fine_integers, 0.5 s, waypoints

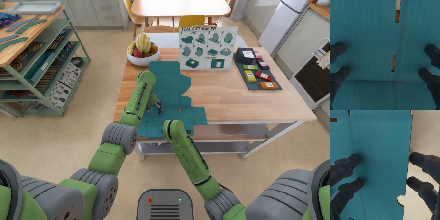R 456 -35 3, 40 0 -92, -92 0 -40, 60, tips 18 -38 146, 18 38 147, -18 38 146, -18 -37 146. L 597 91 23, -1 0 -100, 0 100 0, 98, tips 19 57 147, 18 -57 147, -18 -57 147, -18 57 147. Base. Head 0 55. Camera 106 -1 729, 57 0 -82, 0 -100 0
45558,-3545,342,-19950,19958,-4206,5979,1838,-3767,14649,1842,3813,14708,-1842,3816,14626,-1842,-3722,14633,59744,9081,2255,56,-31334,-48,9836,1882,5748,14673,1842,-5688,14683,-1842,-5693,14683,-1842,5676,14709,0,0,0,-7,9591

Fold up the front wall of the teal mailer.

47436,-3543,2834,-20025,19946,-4103,6026,1838,-3788,14651,1842,3905,14711,-1842,3841,14616,-1842,-3834,14633,59543,9123,114,39,-31397,35,9923,1880,5789,14668,1842,-5755,14676,-1842,-5759,14675,-1842,5743,14701,-29,-1,2,19,9582
